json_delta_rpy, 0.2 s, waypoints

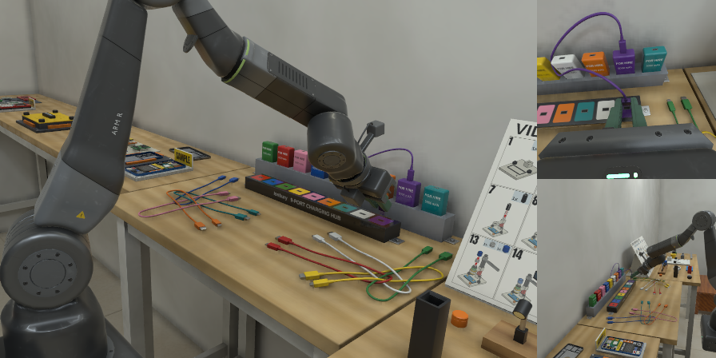R 637 -182 73, 77 0 -64, 1 -100 0, 15. Base. Camera -130 -672 385, 65 70 -29, 74 -67 4

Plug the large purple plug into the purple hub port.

{"arm": {"position": {"x": 1.3, "y": 0.4, "z": -0.6}, "rotation": {"roll": 0.1, "pitch": 0.0, "yaw": 0.0}, "grip": 0.00}, "base": {"forward": 0.4, "left": 0.5, "turn_left": 0.0}}
